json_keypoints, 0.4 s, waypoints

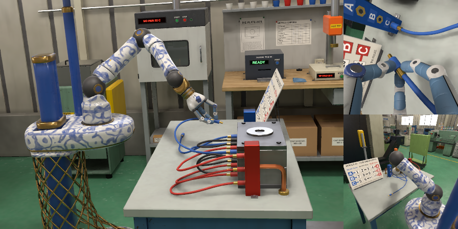R 611 -157 969, 63 -17 -76, -73 20 -65, 10, tips 0 -18 142, 10 3 143, -11 4 143. Base. Camera 508 -2113 1525, -4 97 -26, 100 2 -6
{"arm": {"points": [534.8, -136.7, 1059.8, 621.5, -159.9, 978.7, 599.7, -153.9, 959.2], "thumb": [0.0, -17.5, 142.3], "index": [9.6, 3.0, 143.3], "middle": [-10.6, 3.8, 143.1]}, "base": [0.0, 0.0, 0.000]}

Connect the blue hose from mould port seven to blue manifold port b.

{"arm": {"points": [530.1, -190.6, 1029.3, 636.4, -209.1, 975.3, 622.5, -206.8, 953.5], "thumb": [0.0, -11.2, 139.8], "index": [-11.4, -2.5, 129.8], "middle": [10.4, -2.2, 130.1]}, "base": [0.0, 0.1, 0.000]}
